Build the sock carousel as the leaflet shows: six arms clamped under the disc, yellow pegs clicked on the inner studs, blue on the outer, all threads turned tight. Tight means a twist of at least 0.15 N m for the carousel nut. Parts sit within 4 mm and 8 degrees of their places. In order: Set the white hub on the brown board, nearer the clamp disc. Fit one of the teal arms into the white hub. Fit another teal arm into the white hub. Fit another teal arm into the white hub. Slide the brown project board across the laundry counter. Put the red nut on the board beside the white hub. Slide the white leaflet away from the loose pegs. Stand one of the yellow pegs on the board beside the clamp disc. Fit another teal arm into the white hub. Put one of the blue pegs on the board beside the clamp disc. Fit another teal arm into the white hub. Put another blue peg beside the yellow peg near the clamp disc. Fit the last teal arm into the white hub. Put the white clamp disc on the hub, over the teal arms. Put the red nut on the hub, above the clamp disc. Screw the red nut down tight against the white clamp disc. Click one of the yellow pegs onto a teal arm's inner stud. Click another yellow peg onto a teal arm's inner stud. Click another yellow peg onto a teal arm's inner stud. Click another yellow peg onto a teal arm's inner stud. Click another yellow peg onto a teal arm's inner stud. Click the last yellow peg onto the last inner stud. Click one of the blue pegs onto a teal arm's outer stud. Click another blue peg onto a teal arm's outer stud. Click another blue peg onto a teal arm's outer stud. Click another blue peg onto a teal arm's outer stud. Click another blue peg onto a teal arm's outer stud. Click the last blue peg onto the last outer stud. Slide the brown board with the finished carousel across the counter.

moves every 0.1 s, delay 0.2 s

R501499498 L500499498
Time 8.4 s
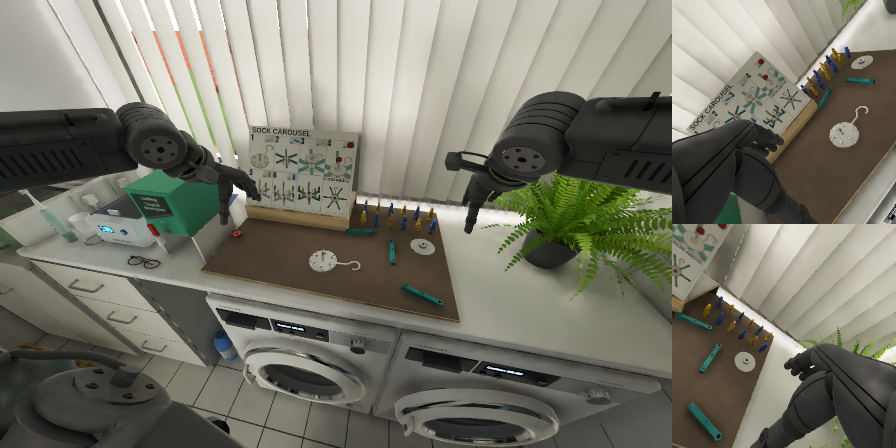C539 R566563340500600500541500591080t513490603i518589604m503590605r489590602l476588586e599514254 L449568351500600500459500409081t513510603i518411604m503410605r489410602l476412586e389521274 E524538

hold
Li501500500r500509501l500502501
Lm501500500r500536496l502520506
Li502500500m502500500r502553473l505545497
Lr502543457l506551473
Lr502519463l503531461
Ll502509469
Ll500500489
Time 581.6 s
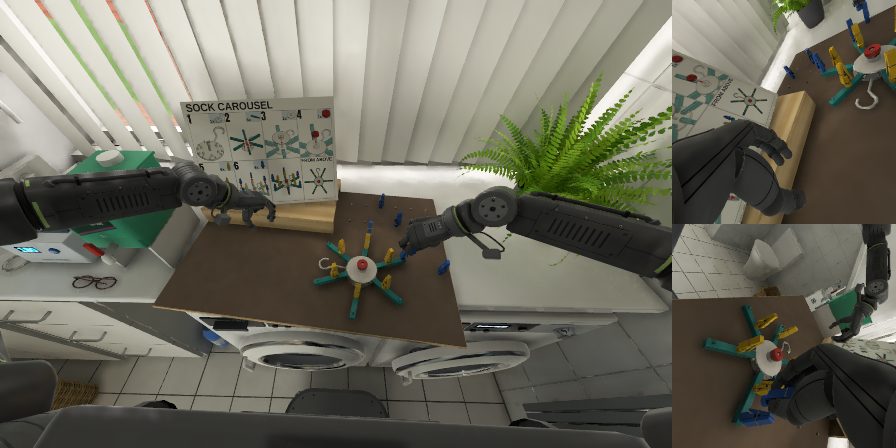C550 R547615326496596527402501482006t513530605i521549605m505549605r492535547l482535542e621556269 L450614350500600500427500432036t512485604i520437605m506436605r492466555l482467550e386545283 E502549

R489527462499469501500
R493525476499480500500
R497517488
R499509494
hold
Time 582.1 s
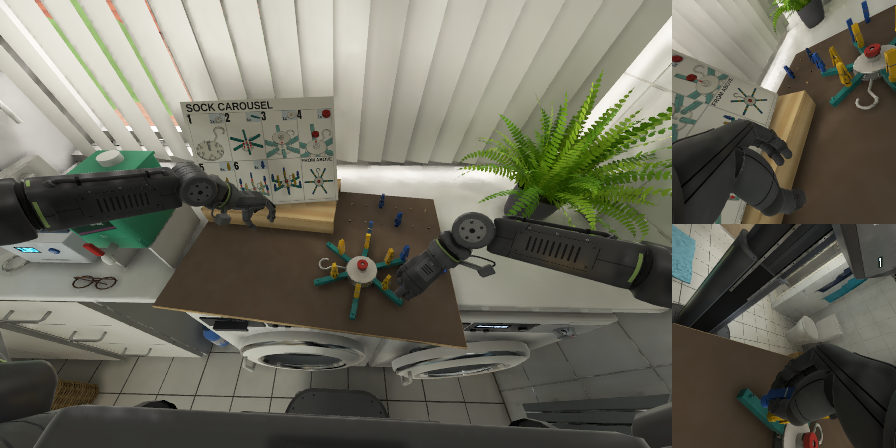C550 R541625306482596519427500432006t513530605i521549605m505549605r492535547l482535542e619561271 L450614350500600500427500432036t512485604i520437605m506436605r492466555l482467550e387545283 E502549

hold
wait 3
Rt502514495i498492497r500501499
R499500500
hold
hold
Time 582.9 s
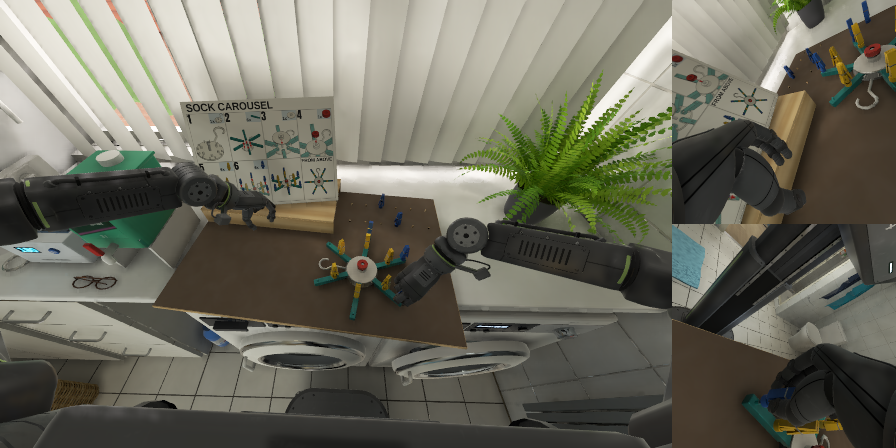C550 R541628305481597518429499429006t513530605i520549605m505549605r492536547l482535542e619563272 L450614350500600500427500432036t512485604i520437605m506436605r492466555l482467550e387545283 E502549

hold
hold
R501500500
R502501501498501500500
R502502501
R502504500
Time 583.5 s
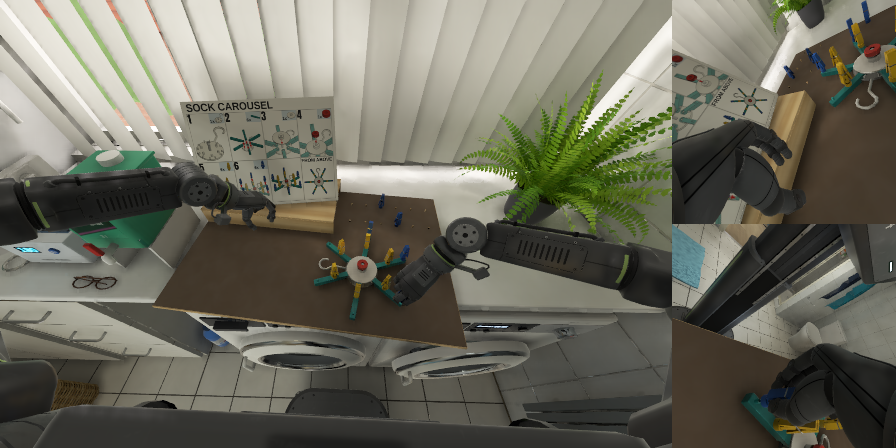C550 R541628305481597518429499429006t513530605i520549605m505549605r492536547l482535542e618563272 L450614350500600500427500432036t512485604i520437605m506436605r492466555l482467550e387545283 E502549

R501506499
R501507499
R500507499
R500505499
hold
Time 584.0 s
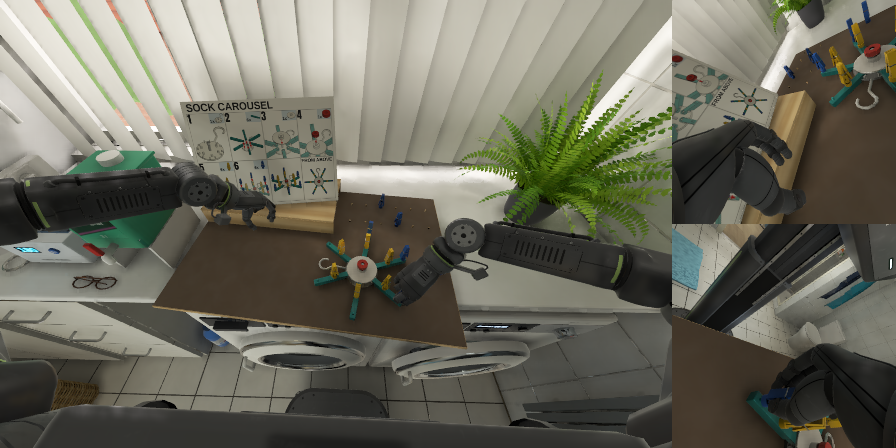C550 R541630306481597516429498430006t513530605i520549605m505549605r492536547l482535542e618564273 L450614350500600500427500432036t512485604i520437605m506436605r492466555l482467550e387545283 E502549

R500499499
hold
hold
hold
hold
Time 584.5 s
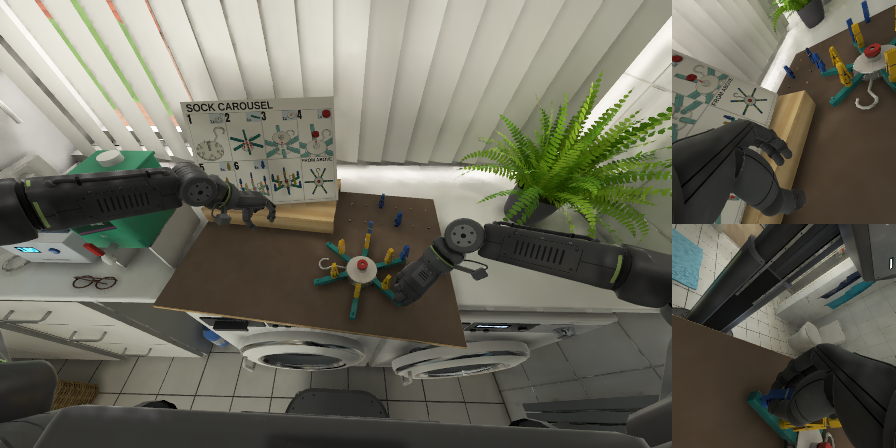C550 R541630306481597516429498430006t513530605i520548605m505548605r492536547l482535542e618564273 L450614351500600500427500432036t512485604i520437605m506436605r492466555l482467550e387545283 E502549

hold
R500501499t504521492i498490496m500492497r500500501l500500501
R500502499t505530485i497485493m499488494
R500504499t505532483i497484492m499487493
R501506499m499486493
R501508499i495483492r500500499
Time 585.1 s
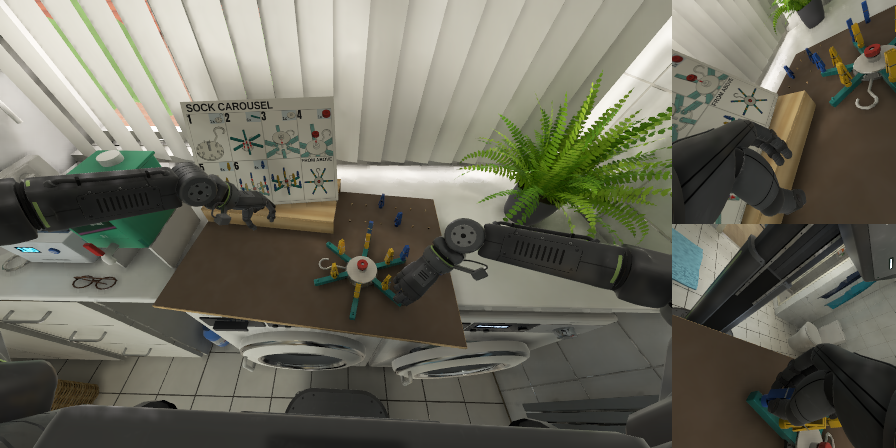C550 R541630306481597516429498430005t513530605i520548605m505548605r492536547l482535543e618564273 L450614350500600500427500432036t512485604i520437605m506436605r492466555l482467550e387545283 E502549

R501509499
R501510500
R501511500
hold
hold
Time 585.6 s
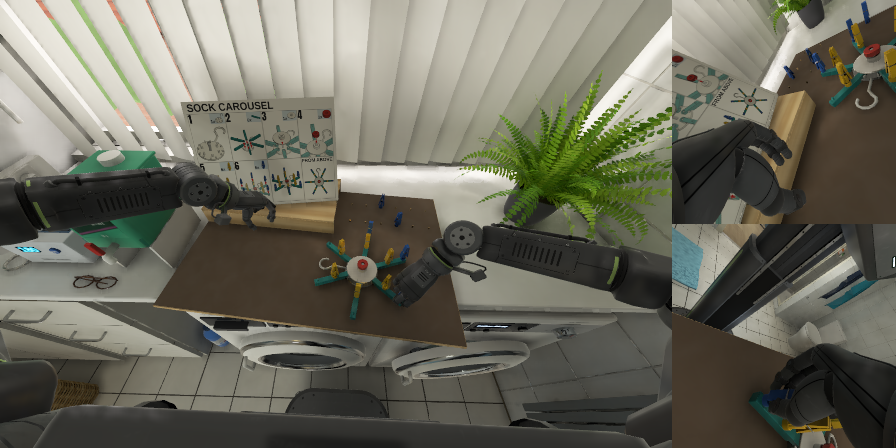C550 R541632306481597516429498430005t512530605i521547604m505548604r492536547l481535543e618565273 L450614351500600500427500432036t512485604i520437605m506436605r492466555l482467550e387545283 E502549

hold
R501500500t507532483
hold
hold
hold
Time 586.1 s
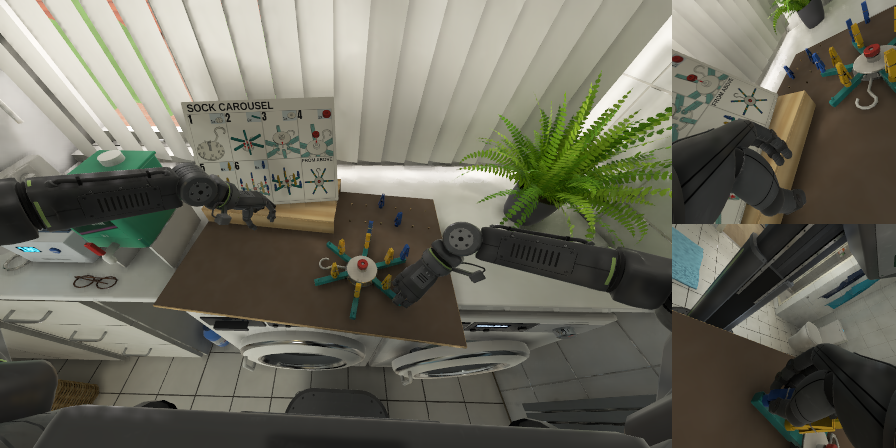C550 R541632306481597516429498430005t512530604i521547604m505548604r492536547l481535543e618565274 L450614351500600500427500432036t512485604i520437605m506436605r492466555l482467550e387545283 E502549

hold
R500500499
hold
hold
hold
R500500499
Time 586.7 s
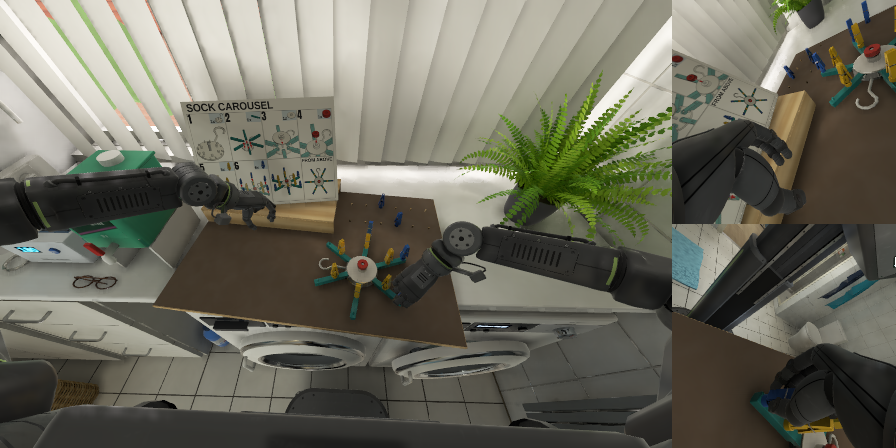C550 R541632306481597516429498430005t513530605i521547605m506549605r492536547l481535543e618565273 L450614351500600500427500432036t512485604i520437605m506436605r492466555l482467550e387545283 E502549

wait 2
Rt507532482i495483492
Rt505524489i496488494m499490495
Rt501507498i499496499m500497499
Rt500499500i501500500m500501500
Rt500499500i501501500m500501500
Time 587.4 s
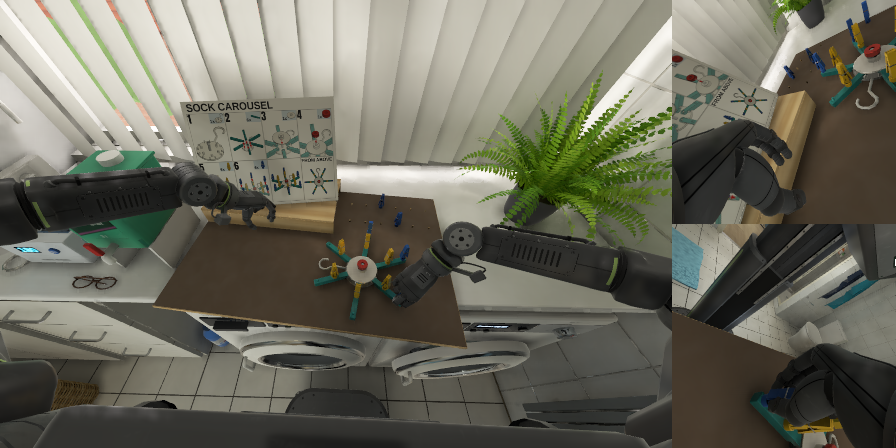C550 R541632306481597516429498430005t513530604i520548605m505549605r492536547l481535543e618565273 L450614350500600500427500432036t512485604i520437605m506436605r492466555l482467550e387545283 E502549

Rt500498500i501501500m500502500
Rt500498500i501502500m500502500
Rt500493500i500506500m500506500r500500501l500500501
Rt500492500i499509500m500508500r500499503l501498502
Rt500495500i499506500m500505500l501497503
Ri499503500r500498505l500499504
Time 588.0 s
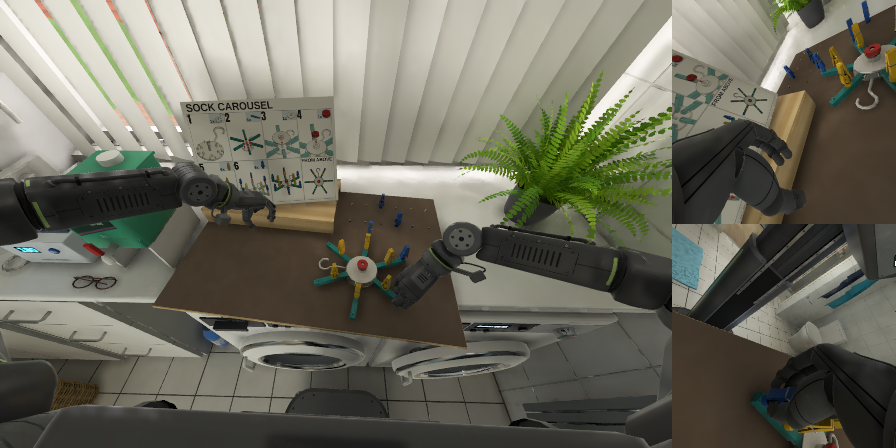C550 R541632306481597516429498430014t513525605i522552605m506553605r492536547l481535543e618565273 L450614350500600500427500432036t512485604i520437605m506436605r492466555l482467550e387545283 E502549

Rr500500504l500500503
Rr500500503l500500502
R500498499r500500502l501499502
R501492500l500500501
R501484501r500500502l500500501
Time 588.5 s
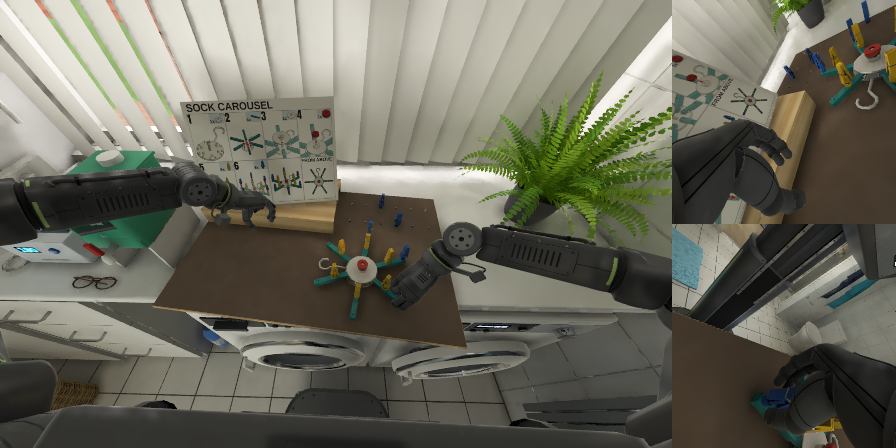C550 R541632305481597516429498430025t513520605i520558605m506558605r492535553l482533548e618565273 L450614350500600500427500432036t512485604i520437605m506436605r492466555l482467550e387545283 E502549

R501473504
R502466509501501500500r500500501
R504465522502503501500
R506469537503506503500
R509476554505508504500i499500500e492493514
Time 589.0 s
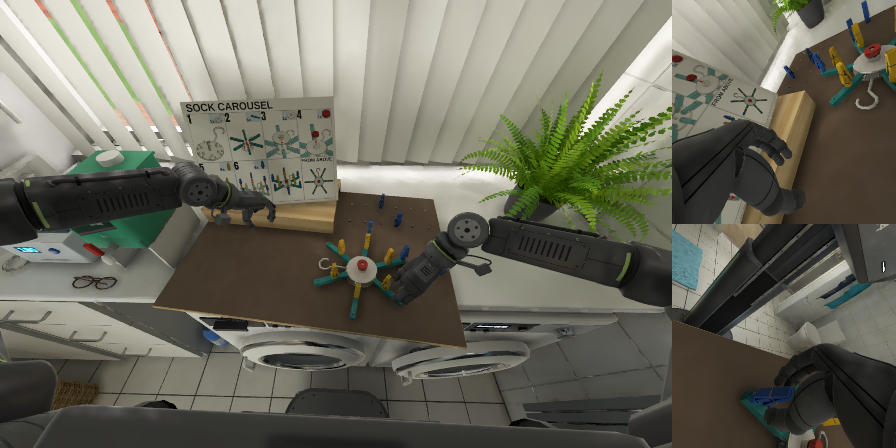C550 R541625307481597517429498430025t513520605i520558605m506558605r492534555l482533549e618562272 L450614350500600500427500432036t512485604i520437605m506436605r492466555l482467550e387545283 E502549

R511482566507510505500e488495519
R512488572508511505500
R513494575508511505500
R513499576509511505500
R513504575509511504500e473509528
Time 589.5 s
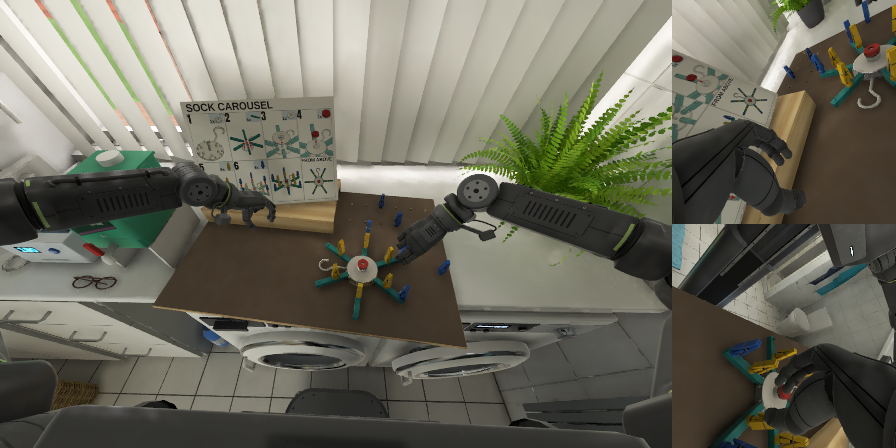C550 R545615329479594525421498438025t513520605i520558605m506558605r492534555l482533550e615560277 L450614350500600500427500432036t512485604i520437605m506436605r492466555l482467550e387545283 E502549

R512510573510512504500e469510531
R511515568509511503500
R509519555508509502500
R507520540506507501500
R504515523
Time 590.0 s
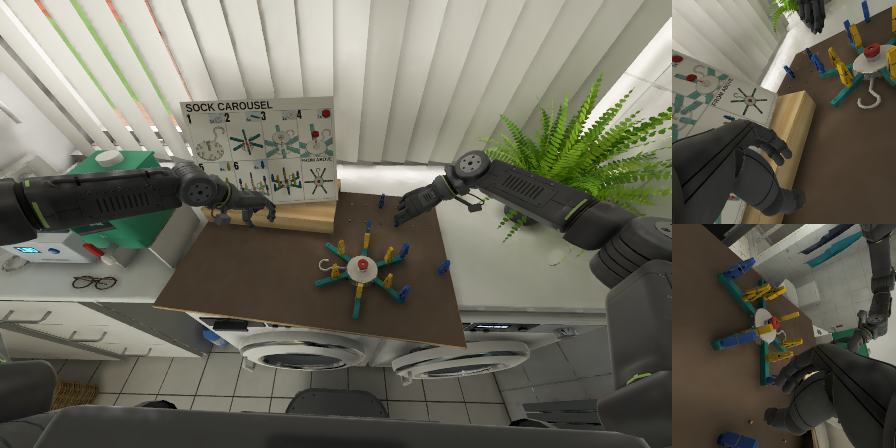C550 R550617360477590538413499450025t513520605i520558605m506558605r492534555l482533550e604564289 L450614350500600500427500432036t512485604i520437605m506436605r492466555l482467550e387545282 E502549

hold
hold
R501501500
hold
hold
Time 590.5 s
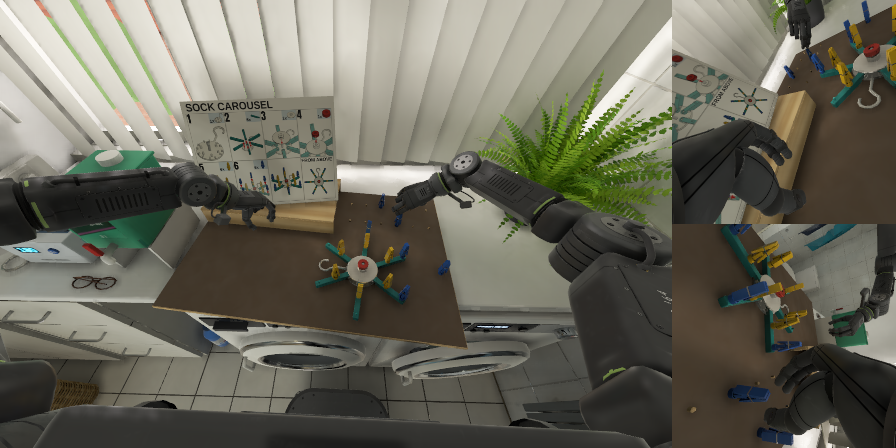C550 R552622371478587544410500456025t513520605i520558605m506558605r492534555l482533550e597567294 L450614350500600500427500432036t512485604i520437605m506436605r492466555l482467550e387545282 E502549

R500500499501500500500
R499501497
R499504496501500501500
R499510496501500501500
R499515497
R499520497
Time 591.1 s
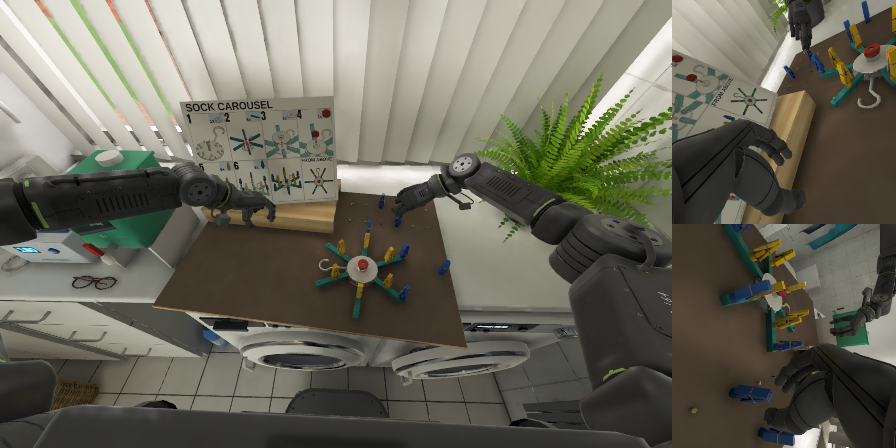C550 R551623370478587545410500456025t513520605i520558605m506558605r492534555l482533550e598568293 L450614350500600500427500432036t512485604i520437605m506436605r492466555l482467550e387545282 E502549

R500522498
R500522498
R500520498t500504500i500498500m500497500
R500515498t500506500i500495500m500495500
R500510498t500506500m500495500
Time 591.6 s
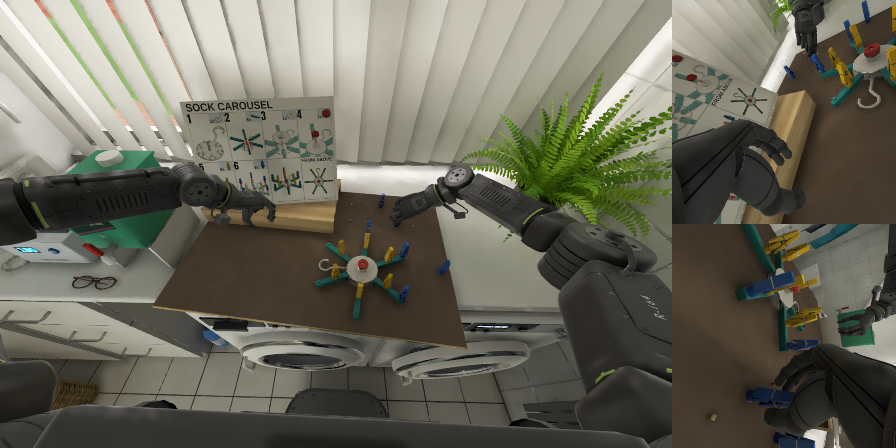C550 R551632370478586545410500456025t513521605i520558605m506558605r492534555l482533550e596572293 L450614350500600500427500432036t512485604i520437605m506436605r492466555l482467550e387545282 E502549

Rt500506500i500495500m500495500
Rt500505500i500495500m500495500
Rt500505500i500495500m500495500
Rt500501499i500495500m500495500
Ri500495500m499500500
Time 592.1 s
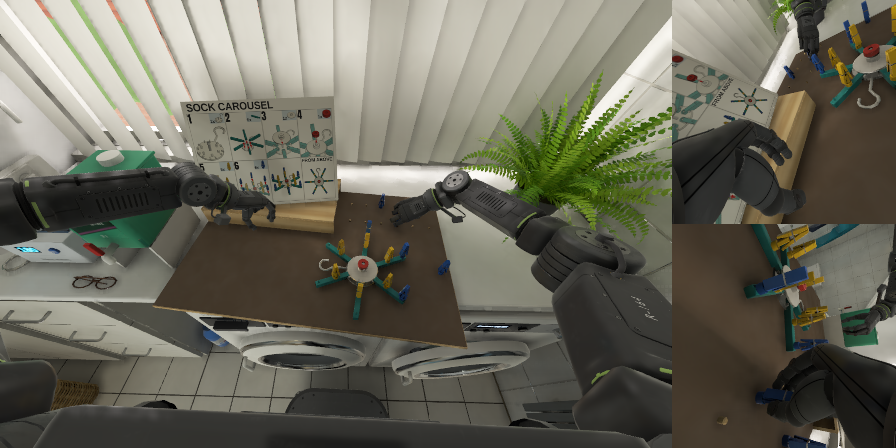C550 R551635370478586545410500456010t513528605i520551605m506550605r492534555l482533549e595575294 L450614350500600500427500432036t512485604i520437605m506436605r492466555l482467550e387545283 E502549

Rt500506498i500499499m499498499
Rt501512497i499497498m499496498r500500499l501500499
Rt501517495i499495497m500493496r500500498l501500498
Ri499494498r500500498
Rr500500498l501500498
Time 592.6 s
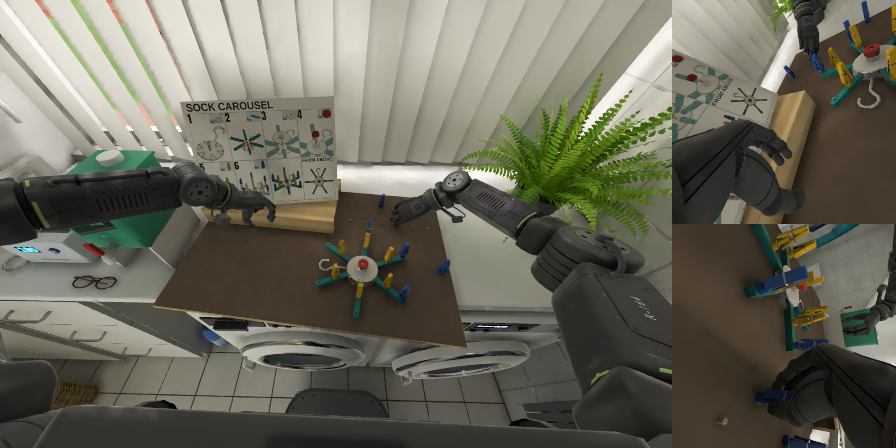C550 R551635370478586545410500456007t513529605i520549605m505549605r492534554l482533549e595575294 L450614350500600500427500432036t512485604i520437605m506436605r492466555l482467550e387545283 E502549

R500497499m500494498r500500498l501500498
R500488499r500500498
R499478498r500500498l500500498e506486501
R496468497500499500500t501511497i499496499m499494498r500500498l500500498
R488462493500498500500m499494497r500500498
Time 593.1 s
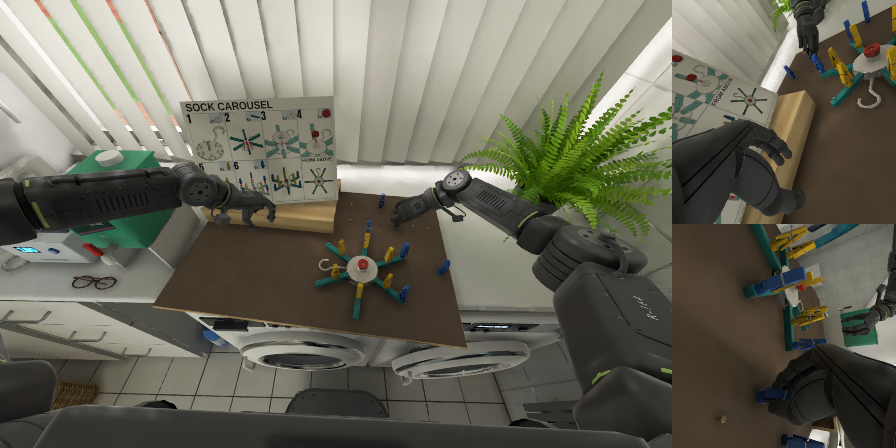C550 R551633370478586545410500456006t513530605i520549605m506549606r492535551l483533546e595574293 L450614350500600500427500432036t512485604i520437605m506436605r492466555l482467550e387545282 E502549

R475459488500495500500i499495498r500500498l500501499
R459460482500492500500i499494498r499501498
R445464477500490500500e496484506
R435472473500488500500t501513495l500501499e489487510
R428482470500486501500t501515495i499494498m499493497r500501499e481493514
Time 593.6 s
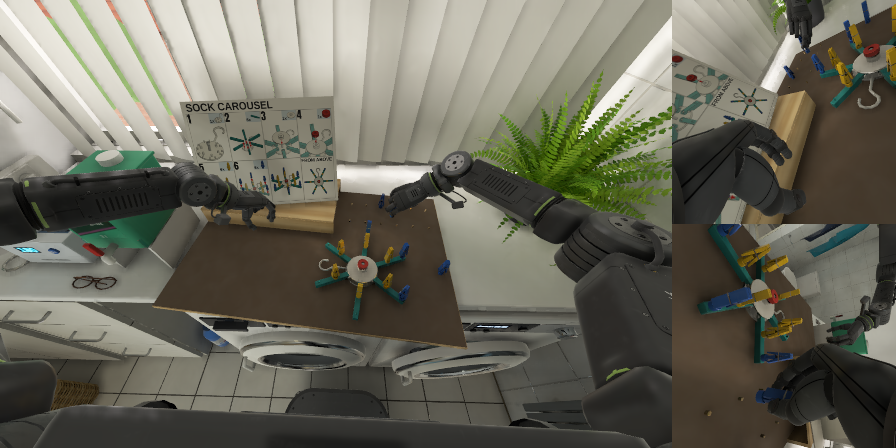C550 R542618366476586544413500451006t513529605i520549605m506549605r492535548l482533544e598566293 L450614350500600500427500432036t512485604i520437605m506436605r492466555l482467550e386545282 E502549

R426495468500486501500e474499517
R426508468500486501500i499493497l500501500e467506519
R431519470500487501500
R439529473500488500500
R453533479500491500500
